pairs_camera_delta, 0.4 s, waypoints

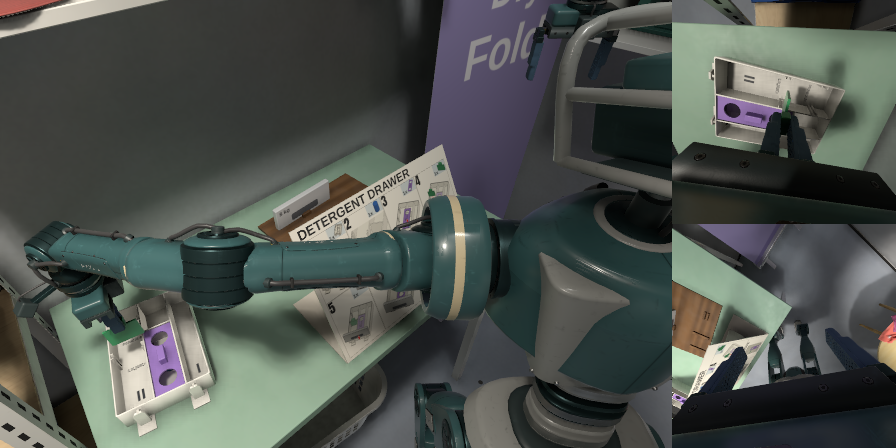R 453 -303 799, 5 73 69, 100 2 -9, 110. L -410 184 746, 5 72 69, -48 -59 65, 11. Base. Camera 761, -5 -73 -69

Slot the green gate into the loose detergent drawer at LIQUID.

R: position x=+0 y=+0 z=+0 | L: position x=-11 y=+22 z=+10 rotation rx=-0.7 ry=+0.3 rz=+0.5 grip=-11 | base forward=+0 left=+0 turn_left=+0.0
